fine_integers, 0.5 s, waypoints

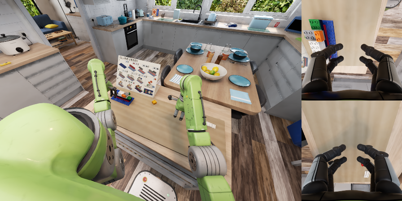R 507 45 141, 0 0 -100, 100 5 0, 27, tips 18 -21 147, 18 21 146, -18 21 147, -18 -22 146. L 404 528 147, 0 0 -100, -100 -4 0, 43, tips 18 30 146, 18 -29 146, -18 -30 146, -18 30 147. Base. Camera 102 36 686, 59 31 -75, 46 -89 0
50746,4459,14070,-21596,-22765,-27,2685,1849,-2147,14655,1842,2139,14645,-1842,2149,14653,-1842,-2162,14626,40446,52804,14680,22695,-21716,20,4316,1828,2974,14640,1842,-2942,14615,-1842,-2952,14620,-1842,2971,14652,0,0,0

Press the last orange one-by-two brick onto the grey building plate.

50846,4426,14023,-21600,-22767,-1,2704,1849,-2209,14690,1842,2192,14645,-1842,2072,14666,-1842,-2173,14621,40543,52767,14635,22681,-21708,17,4353,1828,2987,14640,1842,-2968,14606,-1842,-2878,14614,-1842,3025,14644,-13,-7260,0
